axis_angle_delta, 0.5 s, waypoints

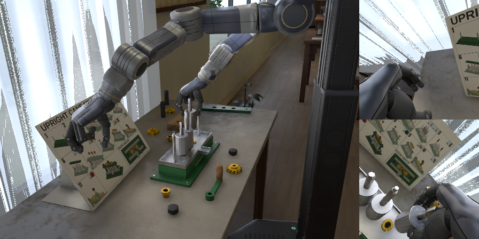R 398 26 171, 0 -1 -100, 100 0 0, 38, tips 15 20 124, 24 73 125, 5 72 125, -10 42 56, -22 42 51. L 589 486 252, 0 0 -100, -91 -42 0, 45, tips 15 -17 125, 24 -76 126, 6 -76 125, -10 -41 66, -21 -39 59. Base. Camera 241 1200 622, 15 -91 -37, -99 -15 -3

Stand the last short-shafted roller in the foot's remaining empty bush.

right position: -1.0 0.9 -0.6; rotation: 0.99 -0.09 0.14 0.2; gripper: 2.3; thumb: 0.3 3.3 -1.1; index: -0.2 -1.8 -0.5; middle: 0.0 -1.7 -0.6; ring: 0.0 0.0 0.0; little: 0.0 0.0 0.0
left position: 0.0 0.0 0.0; gripper: 4.5; thumb: 0.0 0.0 0.0; index: 0.0 0.0 0.0; middle: 0.0 0.0 0.0; ring: 0.0 0.0 0.0; little: 0.0 0.0 -0.1
base: 0.0 0.0 0.0
